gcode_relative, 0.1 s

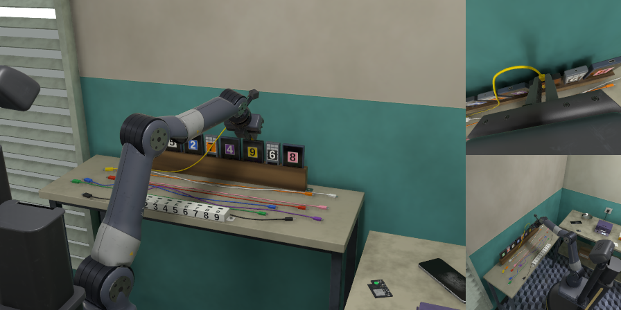R 702 -167 1022, 72 -2 -70, -3 -100 0, 10. Base. Camera -868 -686 1639, 87 32 -38, 34 -94 -2

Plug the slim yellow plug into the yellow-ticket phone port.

G91 G1 X0.0 Y0.0 Z0.0 A0.0 B0.0 C0.0 S20.4
